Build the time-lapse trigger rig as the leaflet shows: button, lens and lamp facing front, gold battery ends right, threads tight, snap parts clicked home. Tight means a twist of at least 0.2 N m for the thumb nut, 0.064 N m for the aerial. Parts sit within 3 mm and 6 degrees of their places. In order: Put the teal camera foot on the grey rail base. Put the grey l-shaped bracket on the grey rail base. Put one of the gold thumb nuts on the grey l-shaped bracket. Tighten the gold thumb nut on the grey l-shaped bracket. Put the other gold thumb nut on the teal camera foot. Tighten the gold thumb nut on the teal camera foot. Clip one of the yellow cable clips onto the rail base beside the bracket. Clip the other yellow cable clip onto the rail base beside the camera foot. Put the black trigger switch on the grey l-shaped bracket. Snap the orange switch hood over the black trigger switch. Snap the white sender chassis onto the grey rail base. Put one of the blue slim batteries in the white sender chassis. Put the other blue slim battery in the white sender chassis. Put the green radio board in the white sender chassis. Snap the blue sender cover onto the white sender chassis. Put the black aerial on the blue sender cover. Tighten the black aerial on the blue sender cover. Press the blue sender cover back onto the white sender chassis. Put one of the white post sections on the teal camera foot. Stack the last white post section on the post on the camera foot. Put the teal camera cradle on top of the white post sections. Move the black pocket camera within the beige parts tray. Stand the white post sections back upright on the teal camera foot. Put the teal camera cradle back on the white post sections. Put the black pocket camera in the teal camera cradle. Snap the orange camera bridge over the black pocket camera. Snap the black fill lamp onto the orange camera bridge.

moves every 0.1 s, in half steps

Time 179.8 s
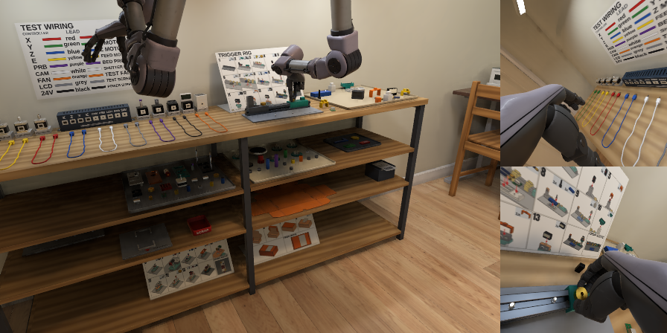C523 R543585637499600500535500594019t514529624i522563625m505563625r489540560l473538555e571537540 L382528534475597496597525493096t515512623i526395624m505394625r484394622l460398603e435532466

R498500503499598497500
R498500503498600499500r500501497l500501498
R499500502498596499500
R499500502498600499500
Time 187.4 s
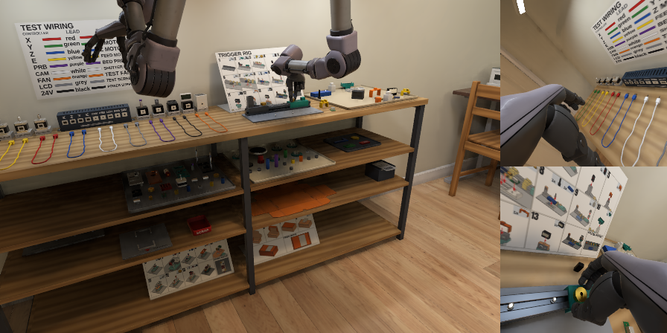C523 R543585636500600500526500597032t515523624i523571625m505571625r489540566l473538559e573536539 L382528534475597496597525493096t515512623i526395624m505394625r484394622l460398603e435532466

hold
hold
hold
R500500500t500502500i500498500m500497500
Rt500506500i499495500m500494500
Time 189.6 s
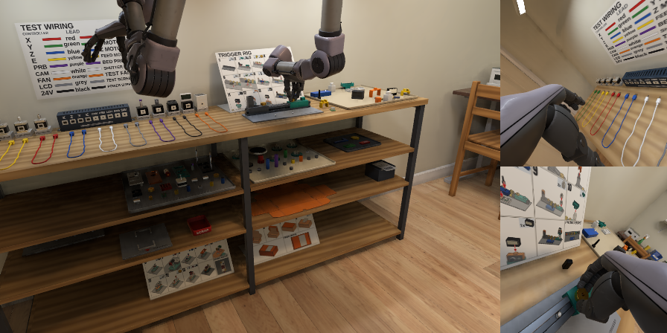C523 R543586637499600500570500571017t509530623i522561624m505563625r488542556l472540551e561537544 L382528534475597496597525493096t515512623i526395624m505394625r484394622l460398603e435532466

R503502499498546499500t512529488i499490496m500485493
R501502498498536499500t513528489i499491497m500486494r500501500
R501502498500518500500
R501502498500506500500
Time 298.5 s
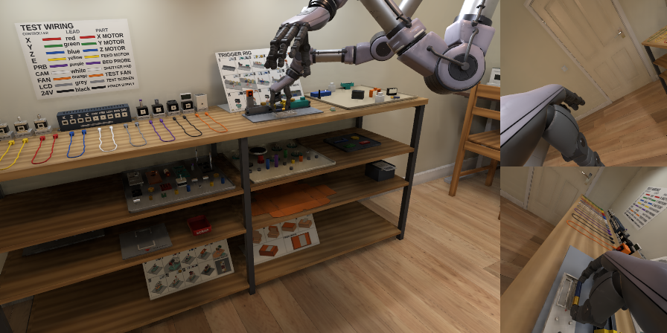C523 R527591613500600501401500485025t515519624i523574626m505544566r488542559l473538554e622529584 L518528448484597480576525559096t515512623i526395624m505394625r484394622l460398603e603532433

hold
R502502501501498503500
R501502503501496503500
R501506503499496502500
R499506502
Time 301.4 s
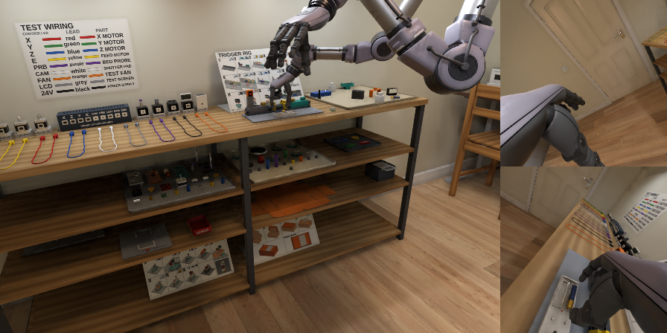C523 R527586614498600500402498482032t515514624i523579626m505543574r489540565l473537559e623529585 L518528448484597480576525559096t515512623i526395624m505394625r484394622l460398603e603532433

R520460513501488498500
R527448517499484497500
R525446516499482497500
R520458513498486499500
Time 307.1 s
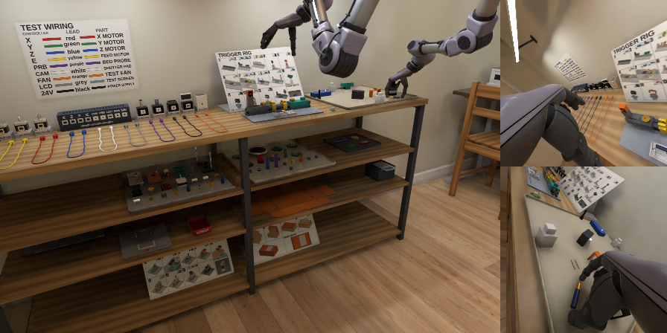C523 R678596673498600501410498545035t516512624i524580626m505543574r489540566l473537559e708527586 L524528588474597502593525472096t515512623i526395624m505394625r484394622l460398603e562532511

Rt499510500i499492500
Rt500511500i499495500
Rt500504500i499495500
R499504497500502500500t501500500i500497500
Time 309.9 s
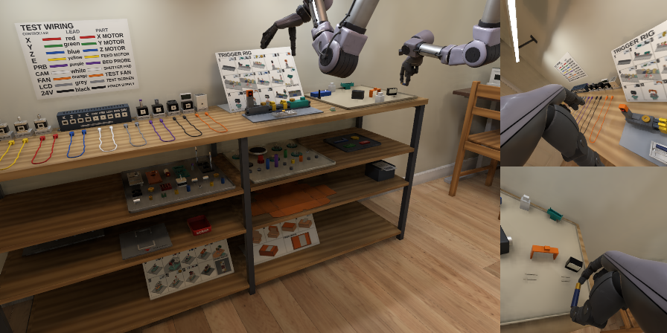C523 R685578664499600500519500598025t514518624i523572626m505543567r488541560l473538554e701537561 L524528588474597502593525472096t515512623i526395624m505394625r484394622l460398603e562532511

R507490493498538499500
R507488493501538498500
R508488491501538498500
R508488491498538499500
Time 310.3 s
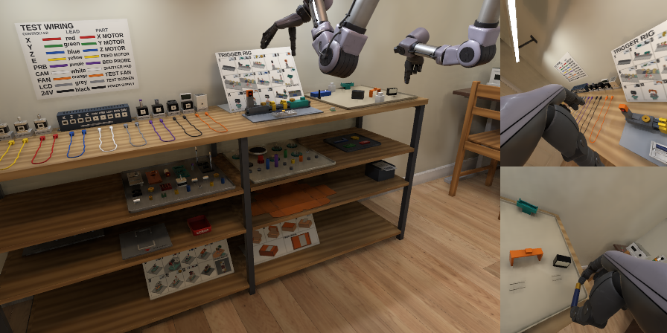C523 R687575663499600501546499589025t514518624i523572626m505543567r488541560l473538554e696537561 L524528588474597502593525472096t515512623i526395624m505394625r484394622l460398603e562532511

R506488494498534499500
R506490494498532499500
R506492494498526499500
R502494497500518500500
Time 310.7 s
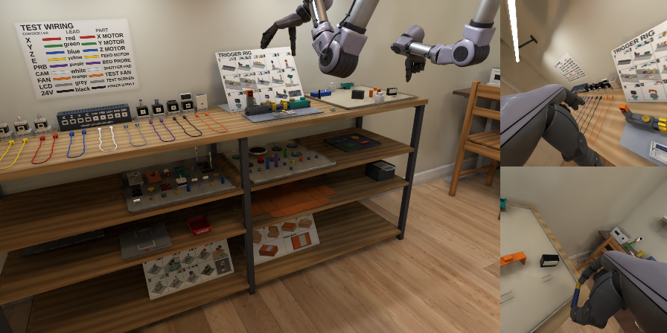C523 R688573661500600500565500576025t514518624i523572626m505543567r488541560l473538554e692536564 L524528588474597502593525472096t515512623i526395624m505394625r484394622l460398603e562532511

R501498498500510500500
hold
hold
hold
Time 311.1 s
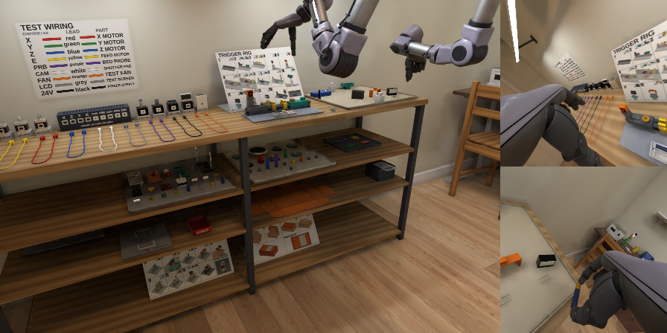C523 R688573661500600500568500573025t514518624i523572626m505543567r488541560l473538554e691536564 L524528588474597502593525472096t515512623i526395624m505394625r484394622l460398603e562532511

B500502500
B501506500
B501512500
B502519500
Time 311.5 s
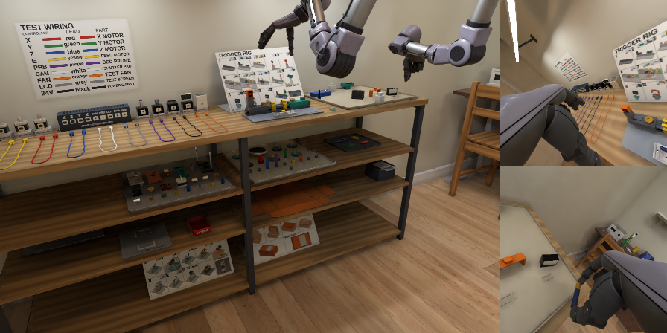C523 R685573660500600500568500573025t514518624i523572626m505543567r488541560l473538554e689536563 L521528587474597502593525472096t515512623i526395624m505394625r484394622l460398603e559532510

R498500499 B503526500
B503533500
B504539500
B505544500
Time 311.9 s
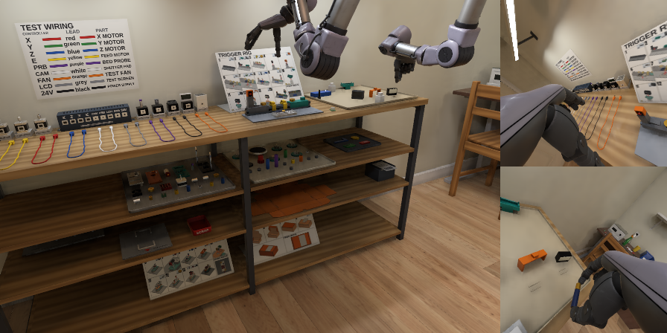C523 R671573656500600500568500573025t514518624i523572626m505543567r488541560l473538554e676536559 L507528583475597502593525472096t515512623i526395624m505394625r484394622l460398603e547532506

B505550500
B505553500
B506558499
B507563499
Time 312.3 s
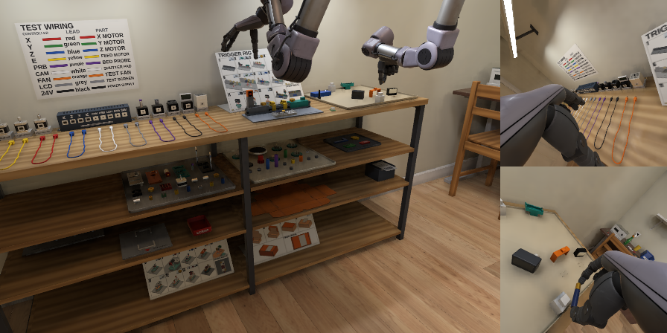C523 R649573649500600500568500573025t514518624i523572626m505543567r488541560l473538554e655536552 L485528576475597502593525472096t515512623i526395624m505394625r484394622l460398603e525532499

B507567500
B507569500
B507570500
B508573500
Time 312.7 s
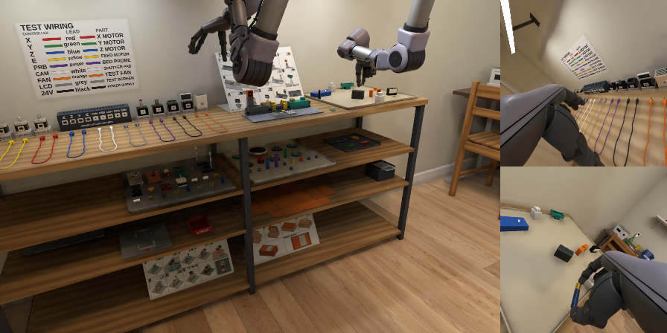C523 R620573640500600500568500573025t514518624i523572626m505543567r488541560l473538554e627536544 L456528567474597502593525472096t515512623i526395624m505394625r484394622l460398603e497532490

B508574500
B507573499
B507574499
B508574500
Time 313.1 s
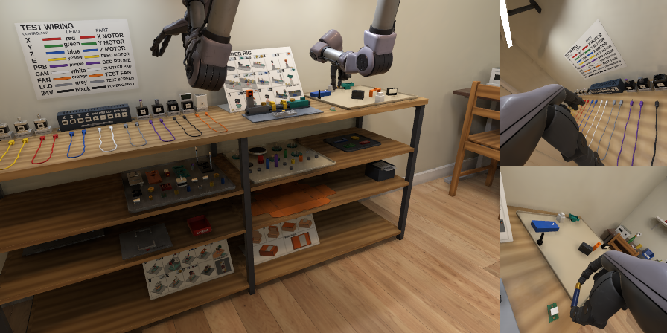C523 R589573630499600500568500573025t514518624i523572626m505543567r488541560l473538554e596536534 L425528557474597502593525472096t515512623i526395624m505394625r484394622l460398603e466532481

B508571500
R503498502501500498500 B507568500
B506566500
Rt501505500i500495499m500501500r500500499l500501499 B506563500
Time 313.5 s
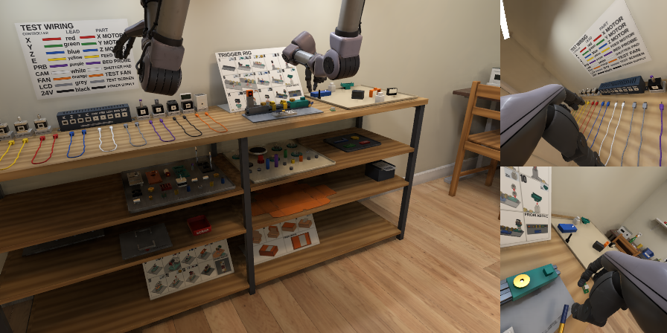C523 R562573621500600500568500573017t515523624i522566625m505544567r488541559l473538554e568536525 L398528549475597502593525472096t515512623i526395624m505394625r484394622l460398603e438532472

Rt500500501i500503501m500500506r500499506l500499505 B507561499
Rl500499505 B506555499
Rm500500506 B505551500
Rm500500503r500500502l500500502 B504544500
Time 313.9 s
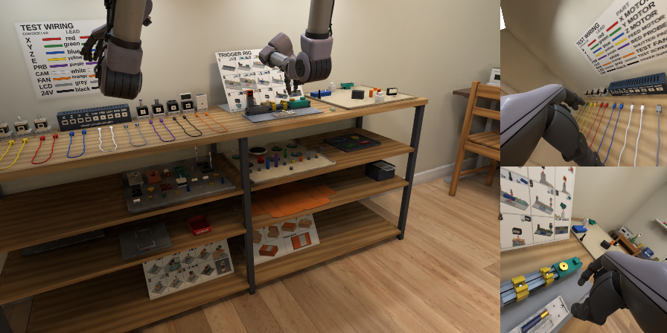C523 R539573614500600500568500573019t515523625i522569626m505544573r489540565l473538559e544536518 L375528542474597502593525472096t515512623i526395624m505394625r484394622l460398603e414532465

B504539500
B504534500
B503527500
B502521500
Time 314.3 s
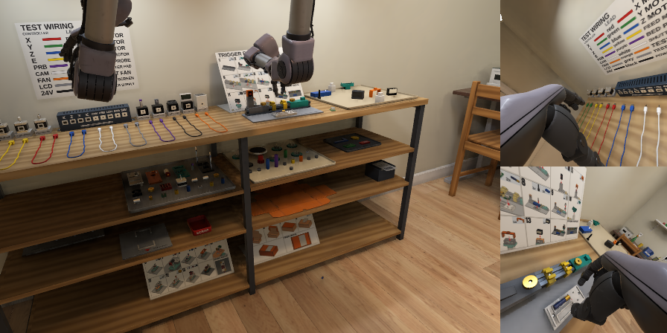C523 R526573610500600500568500573019t515522625i522569626m505543574r489540566l473538560e530536513 L362528538474597502593525472096t515512623i526395624m505394625r484394622l460398603e400532460

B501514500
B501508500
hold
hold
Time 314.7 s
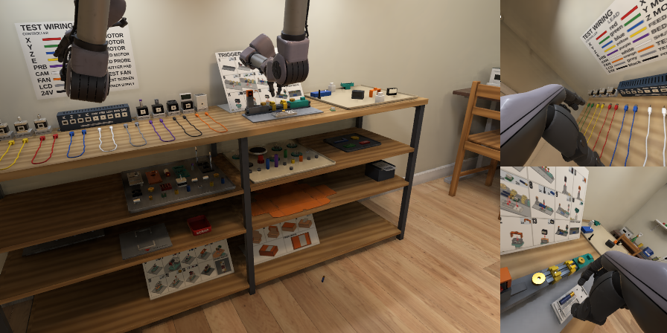C523 R524573609500600500568500573019t515522625i522569626m505543574r489540566l473538560e526536512 L359528537474597502593525472096t515512623i526395624m505394625r484394622l460398603e396532459

hold
hold
hold
Rt500499500i500502500
Rt500492501i501511502
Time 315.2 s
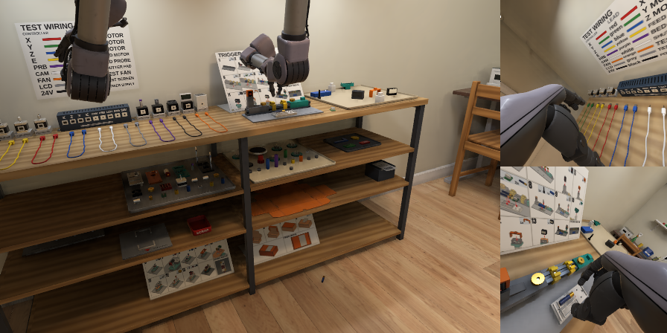C523 R524573609500600500568500573019t515522625i522570626m505543574r489540566l473538560e526536512 L360528537474597502593525472096t515512623i526395624m505394625r484394622l460398603e397532459

Rt500484502i502521502
Rt500473500i503529499
Rt500474497
Ri501513497
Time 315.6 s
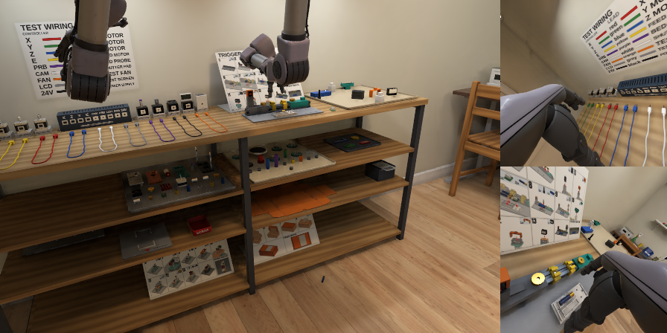C523 R524573609500600500568500573061t515496625i525599626m505543574r489540566l473538560e526536512 L359528537474597502593525472096t515512623i526395624m505394625r484394622l460398603e396532459

Rt500492497
Rt500497499i500503499
hold
hold
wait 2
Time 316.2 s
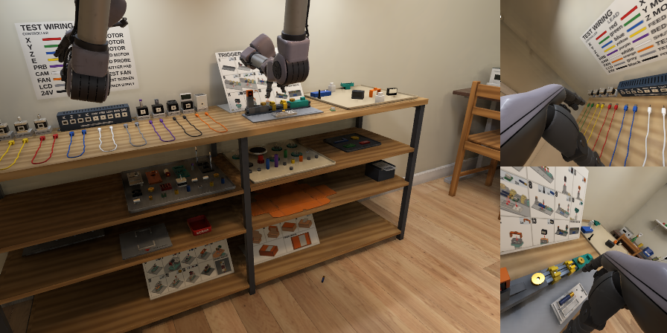C523 R524573609500600500568500573071t515488623i526605625m505543574r489540566l473538560e526536512 L359528537474597502593525472096t515512623i526395624m505394625r484394622l460398603e396532459

R502502489500492500500t500508502i500497501
R505506477500484500500t500512501i499493501
R511510462500474500500t500514501i499490501
R513510454500468500500t500511496i499490500
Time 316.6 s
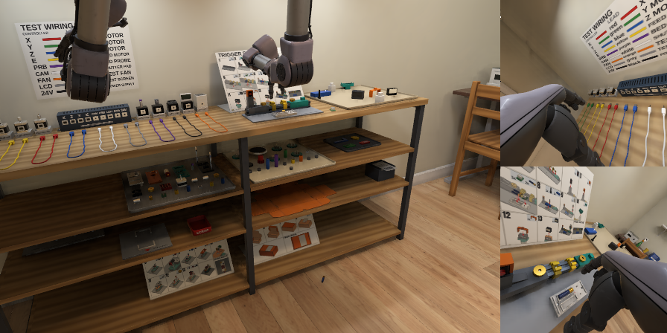C523 R525574605500600500560500580056t515500625i525597626m505543574r489540566l473538560e530537506 L359528537475597502593525472096t515512623i526395624m505394625r484394622l460398603e396532459

R513512447500462500500t500510491i499491497
R513512447500462500500t500510487i499490492
R513512447500462500500t500510488i499490489
R514514445499462502500t500510492i499491487
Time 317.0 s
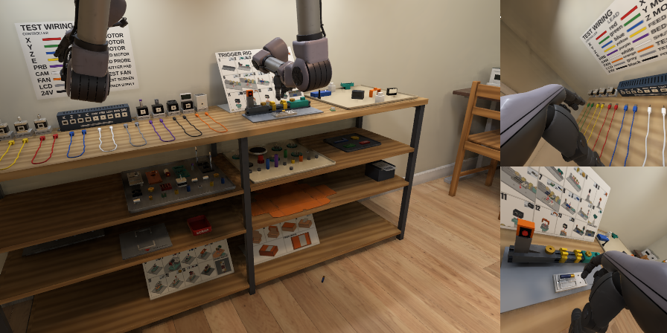C523 R528576594501600500536499593034t515514612i524582618m505543574r489540566l473538560e540538492 L359528537475597502593525472096t515512623i526395624m505394625r484394622l460398603e396532459

R513514447499462502500t500510496i499491491
R515512448500462500500t500508499i499491496
R513512447500462500500i499490499
R514514445499462502500i499495500
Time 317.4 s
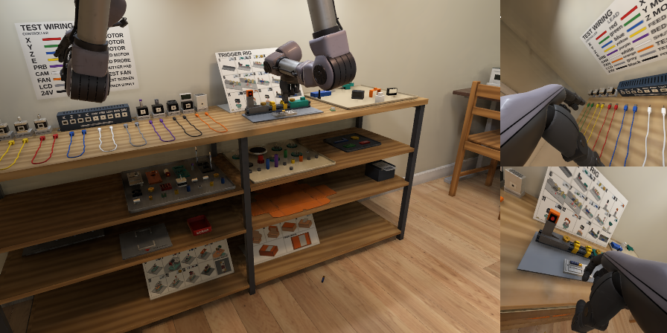C523 R531579582501600500508500600018t515524608i523570610m505543574r489540566l473538560e553534480 L359528537475597502593525472096t515512623i526395624m505394625r484394622l460398603e396532459

R514512445499462502500i499495500
R513512447499462502500i500496500
R513514447499462502500t500501500
R515514448500462500500t500503500
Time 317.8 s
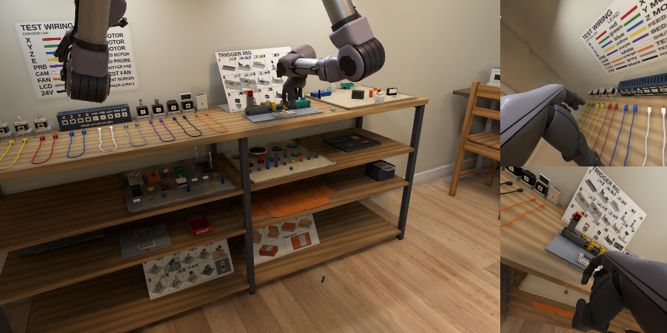C523 R533582571500600500480500598014t515525609i522565610m505543574r489540566l473538560e568527471 L359528537475597502593525472096t515512623i526395624m505394625r484394622l460398603e396532459

R516512446500462500500t500500499i500499499
R513512447499462502500t501504498i500495498m500500498r500500499l500500499
R512512448499462502500t500501500i500501500m500501500r500500501l500500499
R513510454501466503500t500502500i500499500m500501500r500500499
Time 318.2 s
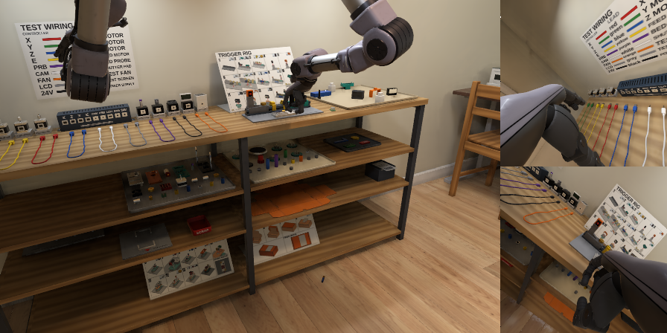C523 R536584559501600500453500588009t516528607i522562608m505544573r489540566l473538559e581517467 L360528537475597502593525472096t515512623i526395624m505394625r484394622l460398603e396532459

R509508463499474502500i500503501m500500501r500500501l500500501
R507506474500482500500l500500501
R503504488
hold
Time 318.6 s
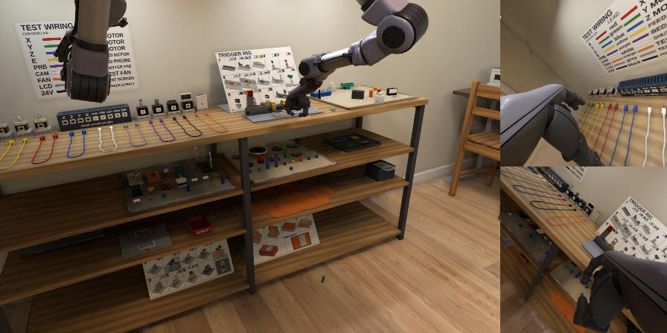C523 R538586553500600501441500581010t516529608i522564609m505544574r489540566l473538560e587511466 L359528537475597502593525472096t515512623i526395624m505394625r484394622l460398603e396532459

R500500500499500502500
hold
hold
B500499500
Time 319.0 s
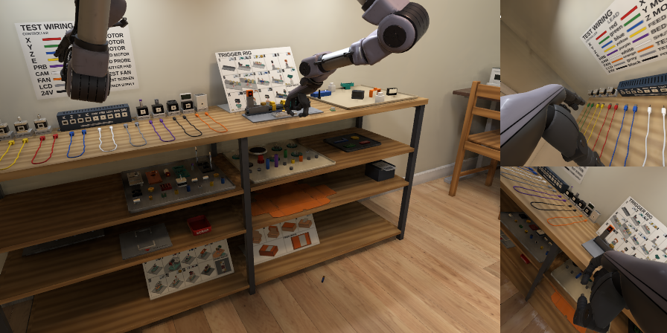C523 R538586553500600500441499581010t516529608i522565609m505544574r489540566l473538560e588511466 L360528537474597502593525472096t515512623i526395624m505394625r484394622l460398603e396532459

B497495503
B493487508
B488477514
B484468519
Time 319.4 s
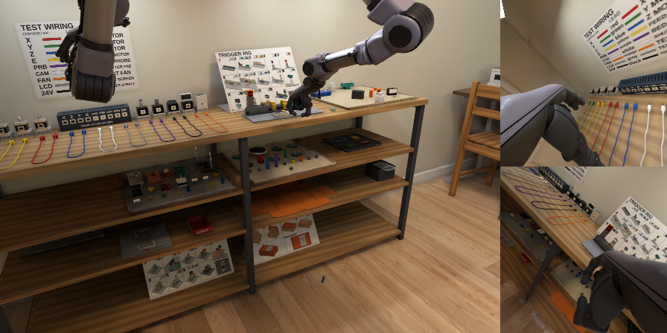C523 R541586554500600500440500580010t516529608i522565609m505544574r489540566l473538560e593511468 L363528534474597501593525474096t515512623i526395624m505394625r484394622l460398603e402532457

B479460524
B476453529
B473447532
R502500501 B472444535
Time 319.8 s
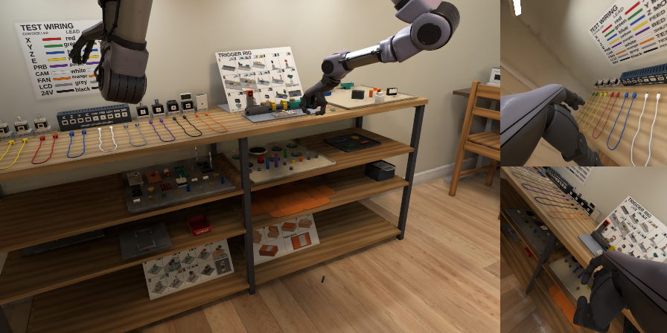C523 R555586557500600500433500574010t516529608i522565609m505544574r489540566l473538560e614511476 L380528523475597499595525482096t515512623i526395624m505394625r484394622l460398603e424532449

B470440537
B469439537
B469438537
B470440537
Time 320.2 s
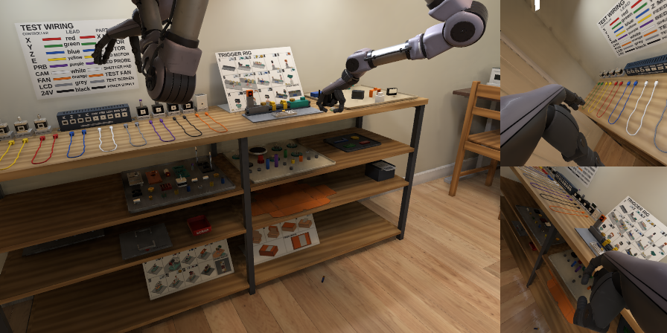C523 R573586563500600500425500567010t516529608i522565609m505544574r489540566l473538560e641511489 L403528510475597497597525492096t515512623i526395624m505394625r484394622l460398603e455532442

B472444534
B474449532
B477456527
B481463523
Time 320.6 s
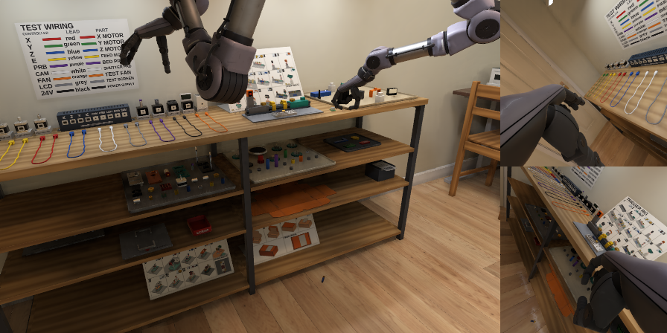C523 R588586570500600500419500559010t516529608i522565609m505544574r489540566l473538560e662511502 L423528501475597494597525501096t515512623i526395624m505394625r484394622l460398603e482532438

B485470518
B490480512
B494490507
hold
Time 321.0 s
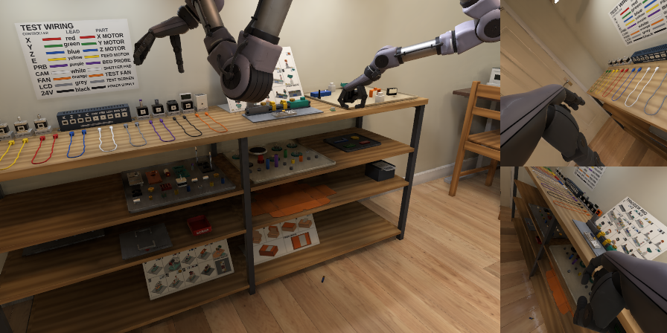C523 R594586574499600500417500556010t516529608i522565609m505544574r489540566l473538560e671511509 L432528498475597493597525505096t515512623i526395624m505394625r484394622l460398603e494532437

hold
hold
hold
hold
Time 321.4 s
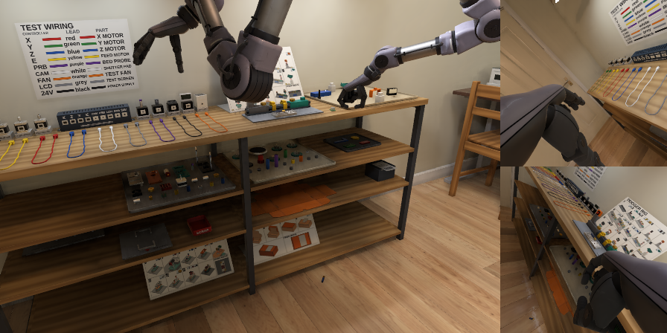C523 R594586574499600500417499556010t516529608i522565609m505544574r489540566l473538560e671511509 L432528497475597493597525505096t515512623i526395624m505394625r484394622l460398603e493532437

R500502500 L500502500
R500506500 L500506500
R500512500e500512500 L500512500e500514500
R500520500e503520502 L500520500e497522501
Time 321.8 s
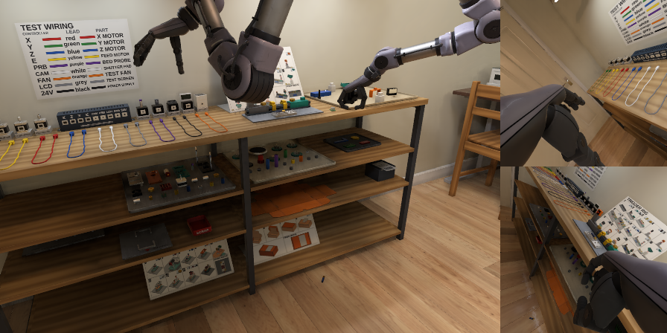C523 R594587574499600500417499556010t516529608i522565609m505544574r489540566l473538560e671512509 L432529497475597493597525506096t515512623i526395624m505394625r484394622l460398603e494533437

R500526500e503528502 L500526500e497530501
R500530500e502532501 L500530500e499532502
R500538500e500538500 L500536500e500538500
R500544500e498544499 L500544500e501542498
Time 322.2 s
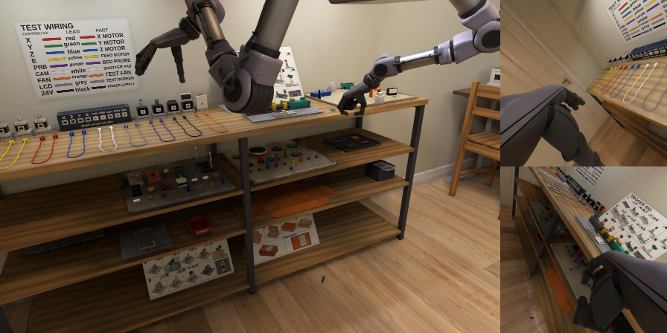C523 R594593574499600500417499556010t516529608i522565609m505544574r489540566l473538560e671519509 L432535497475597493597525505096t515512623i526395624m505394625r484394622l460398603e494540437

R500548500e495546497 L500550500e504544498
R500552500e493548496 L500552500e507544497
R500548500e495546497 L500548500e504544498
R500540500e500542500 L500542500e500542500
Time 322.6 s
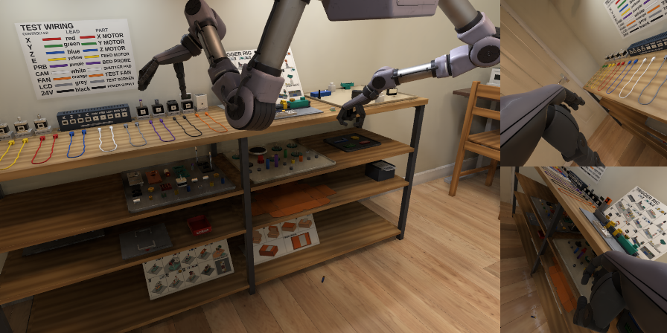C523 R594605574500600500417500556010t516529608i522565609m505544574r489540566l473538560e670529508 L432547497475597493597525505096t515512623i526395624m505394625r484394622l460398603e495550437

R500538500e502540501 L500540500e498542499
R500540500e500540500 L500540500e500540500
R500542500e498542499 L500542500e500540500
R500540500e500540500 L500540500e500540500
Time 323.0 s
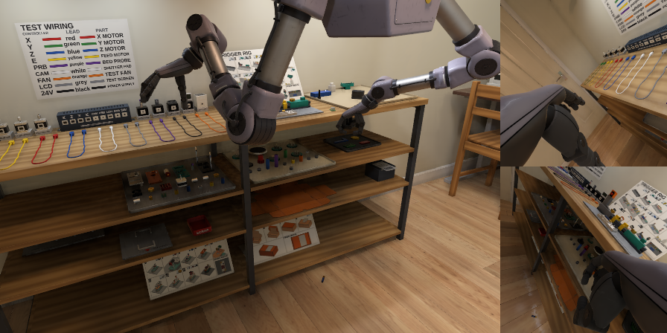C523 R594613574500600500417500556010t516529608i522565609m505544574r489540566l473538560e670538508 L432556497475597493597525505096t515512623i526395624m505394625r484394622l460398603e495558437

R500542500e500542500 L500542500e500542500
R500540500e500542500 L500540500e499542502
R498538499e502540501 L500538500e499540502
R500542500e500542500 L500540500e500542500
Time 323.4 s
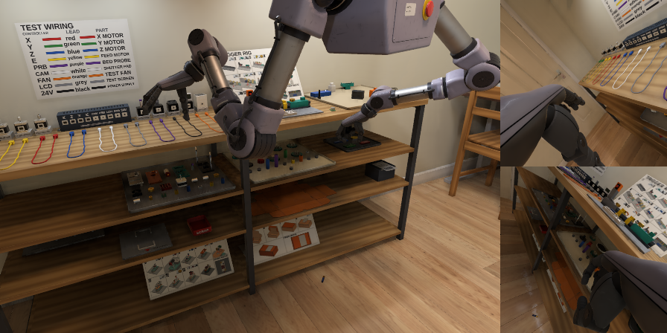C523 R594622574499600500417499556010t516529608i522565609m505544574r489540566l473538560e670546508 L432564498475597493597525506096t515512623i526395624m505394625r484394622l460398603e494567437

R500542500e500544500 L500542500e500544500
R500542500e500542500 L500544500e501542498
R500542500e500542500 L500542500e501542498
R500542500e500542500 L500542500e500542500
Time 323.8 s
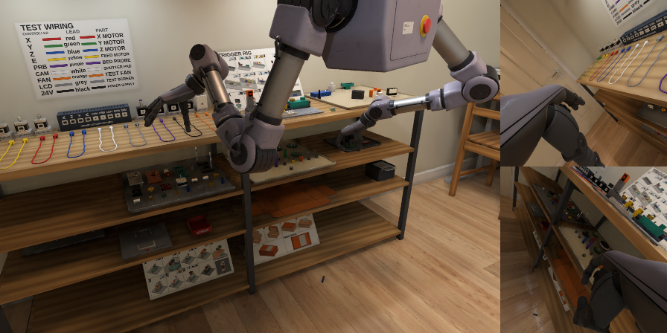C523 R594631574499600500417500556010t516529608i522565609m505544574r489540566l473538560e670556508 L432573498475597493597525505096t515512623i526395624m505394625r484394622l460398603e495576436

R500540500e500542500 L500540500e500542500
R500540500e500542500 L500540500e500542500
R500542500e502542501 L500540500e500542500
R500544500e500542500 L500544500e500542500
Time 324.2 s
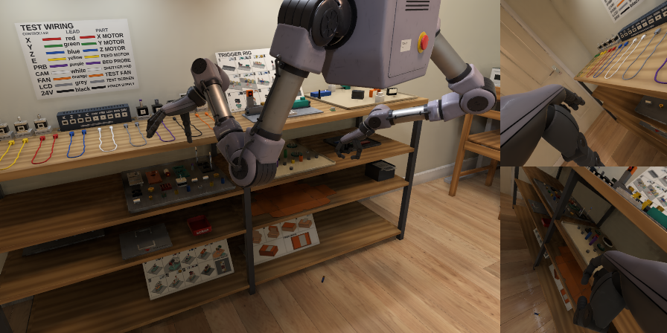C523 R594640574499600500417499556010t516529608i522565609m505544574r489540566l473538560e670565508 L432582497475597493597525506096t515512623i526395624m505394625r484394622l460398603e494585437

R500542500e500542500 L500544500e500542500
R500542500e502542501 L500542500e500544500
R500542500e500542500 L500542500e500542500
R500542500e500542500 L500540500e500542500
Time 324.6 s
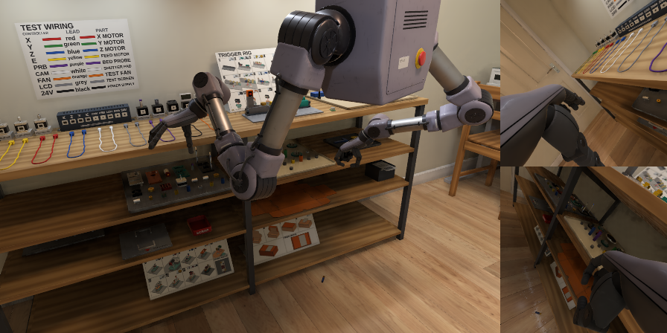C523 R594649574499600500417499556010t516529608i522565609m505544574r489540566l473538560e670574508 L432591498475597493597525505096t515512623i526395624m505394625r484394622l460398603e494594437

R500542500e500544500 L500544500e500542500
R500542500e500542500 L500542500e500542500
R500542500e500542500 L500542500e500542500
R500542500e500542500 L500540500e500542500
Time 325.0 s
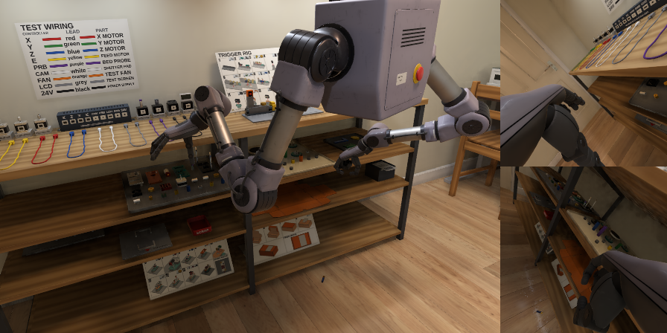C523 R594658574499600500417499556010t516529608i522565609m505544574r489540566l473538560e670583508 L432600497475597493597525505096t515512623i526395624m505394625r484394622l460398603e495603437

R500540500e500542500 L500540500e500542500
R500538500e502540501 L500540500e500540500
R500542500e500542500 L500544500e500542500
R500544500e500544500 L500544500e500542500
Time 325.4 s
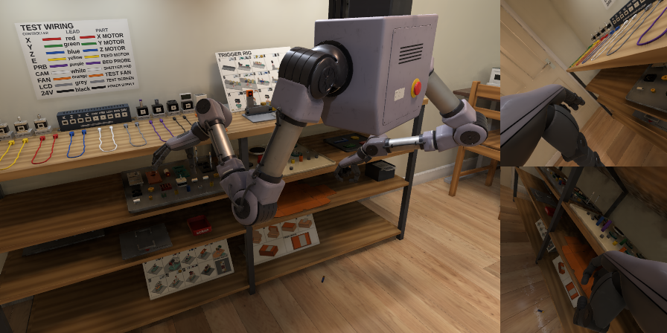C523 R594667574500600500417500556010t516529608i522565609m505544574r489540566l473538560e670591508 L432609498475597493597525505096t515512623i526395624m505394625r484394622l460398603e494612437

R500542500e500542500 L500542500e500542500
R500540500e500542500 L500540500e500542500
R500542500e500542500 L500542500e500542500
R500544500e500544500 L500544500e500544500
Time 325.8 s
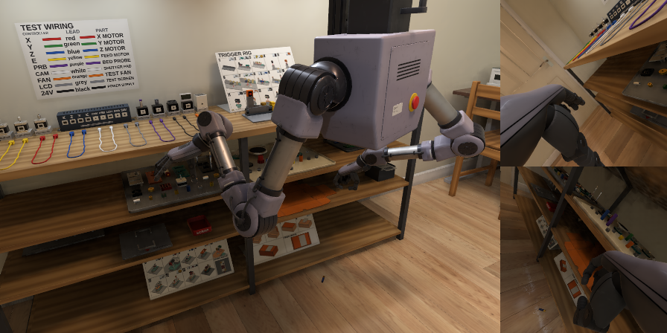C523 R594676574500600500417500556010t516529608i522565609m505544574r489540566l473538560e670600508 L432618498475597493597525505096t515512623i526395624m505394625r484394622l460398603e494621437

R500542500e502542501 L500542500e499544502
R500534500e505538503 L500534500e496540502
R500530500e507534504 L500528500e493538503
R500522500e505526503 L500522500e496528502
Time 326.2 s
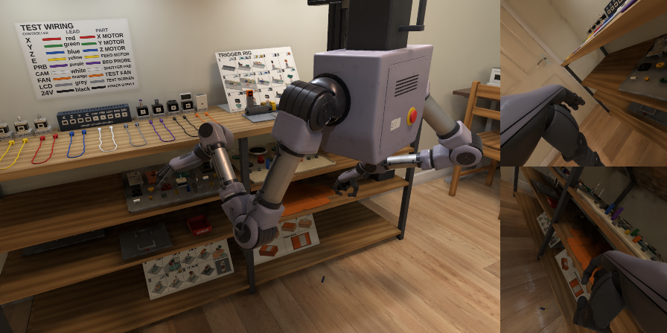C523 R594684574499600500417499556010t516529608i522565609m505544574r489540566l473538560e671609509 L432626497475597493597525506096t515512623i526395624m505394625r484394622l460398603e494630437

R500516500e502516501 L500514500e499518502
L500508500
hold
R500502500 L500502500
